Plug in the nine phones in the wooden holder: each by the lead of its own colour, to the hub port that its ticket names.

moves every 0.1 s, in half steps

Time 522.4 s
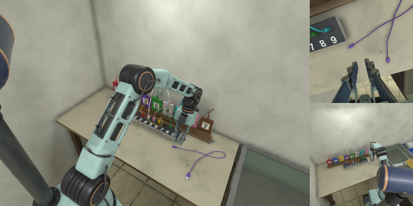C538 R536685412483596476583500444024e487574382

R548502448470502521500
R551504445468502522500
R555510439470502521500
R556516435471502520500
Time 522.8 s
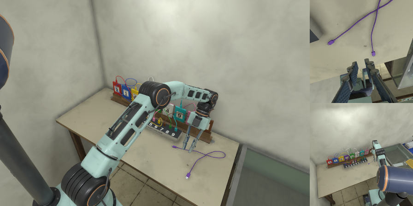C538 R547685400469584455582500443024e502593386

R547530436476502516500
R533542448483500511500
R514546466490500506500
R502540484
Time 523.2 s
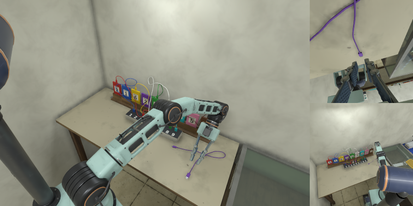C538 R555693389461573445581500442024e513611384

R498524494498500501500
hold
hold
hold
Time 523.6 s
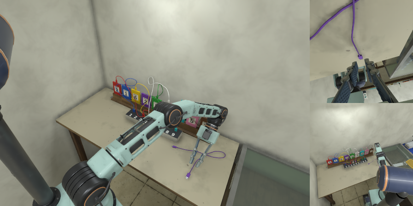C538 R555696388460573444581500442024e513613384

R500500500
R499502498
R492510490502498499500
R482518481502496499500
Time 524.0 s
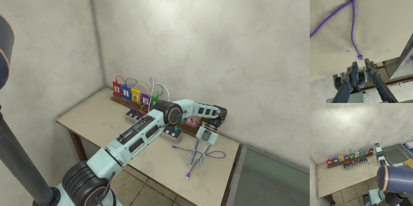C538 R553698387461573444582500443024e512611385

R477526475502494499500
R477534475504494499500
R482534481
R488528487
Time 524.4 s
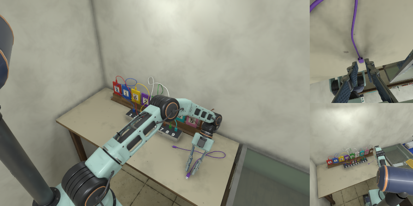C538 R549705382463574444584500445024e509606385

R495522493500498500500
R499516496
R499508498
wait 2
R497504499500502500500
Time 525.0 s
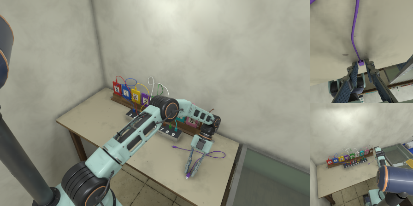C538 R549707381464574444584500446024e509606386

R497502497
hold
hold
hold
R499502498500502500490
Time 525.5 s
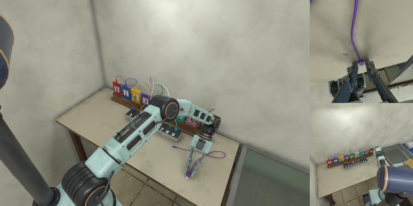C538 R548707381464574444584500446024e509606386

R499502498500502500490
R499502498500500500490
R500500500500500500492
R500500500500500500492
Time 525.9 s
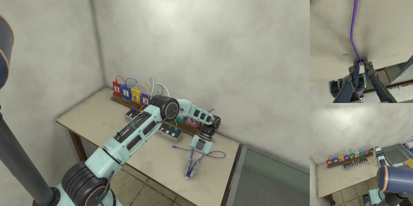C538 R548707381464575444584500445015e509606386

R500500500500500500492
hold
hold
R500480500
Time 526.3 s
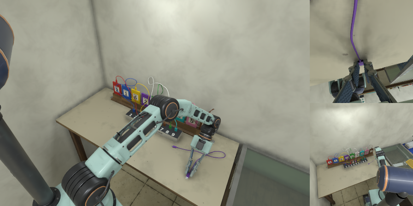C538 R548707381463574444584500445015e509606386

R500458500
R497434503504500499500e479450496
R492420507507500497500
R479416523512500493500
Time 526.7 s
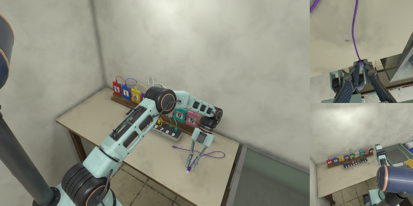C538 R547692382465578448584500445015e505595384

R467420541517500489500
R452440562521500487500
R443462573524500484500
R439480578527500483500
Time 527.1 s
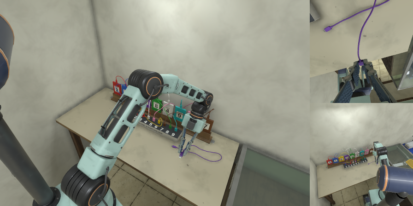C538 R536680396475589462584500445015e492577381

R439488578529500482500
R440492576531500481500
R441492573531500481500
R443490568531500481500e438450469
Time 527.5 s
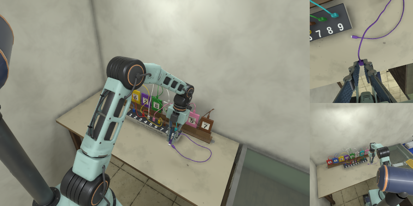C538 R523679412488598483584501446015e478563375

R447492567531500481500e442456467
R447494567533500480500e447462465
R446494565531498481500
R446494565531498481500
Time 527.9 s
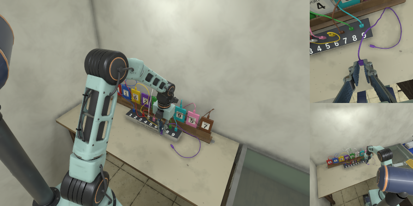C538 R511677426503600507584501446015e466555368

R445494567533500480500
R447496567531500481500
R446496569531500481500
R445496572530500479500
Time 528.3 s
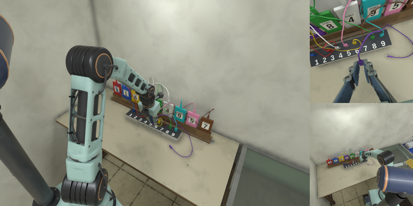C538 R499676440517594530584501446015e457551363

R443496573530498479500
R437498579530498479500
R436498582531500481500
R435500584527500483500
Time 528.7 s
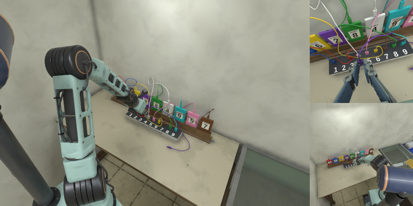C538 R485676457530581550585501447015e441553368

R438504583524500484500
R443520583522500485500
R451538576519500488500
R470556555
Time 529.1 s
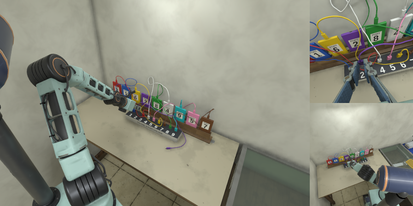C538 R474681474537570561585501447015e419566378

R491560532505500496500
R503550514
R503538507
R503520503
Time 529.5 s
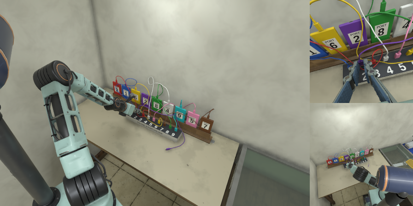C538 R474691478538569562585500447015e416576386

hold
R499500498
hold
hold
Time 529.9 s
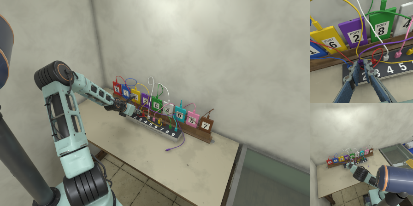C538 R474691477538569562585500447015e416576386

hold
R501504502
R501508502501498502500
R501510502
R500508500
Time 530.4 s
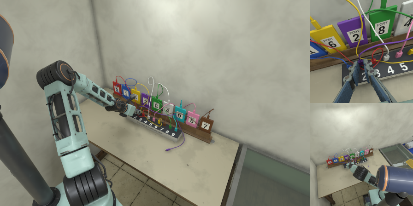C538 R474692478537569562585501448015e418576387

R498510501
R500512500
hold
hold
